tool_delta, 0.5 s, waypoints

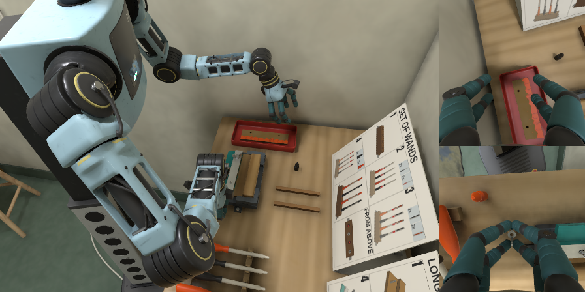R -64 805 481, 0 100 0, 27 0 96, 0, tips 19 -7 130, 19 7 130, -19 7 131, -19 -8 130. L 190 707 814, 44 89 -10, -45 12 -88, 66, tips 19 41 131, 19 -41 131, -19 -41 131, -19 41 131. Base. Camera 837, -5 73 68, 100 7 0

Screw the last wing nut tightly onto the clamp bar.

R500511454478475421500t500506497i500491496m500489495r500510495 L500500500i500499500m500499500r500500500
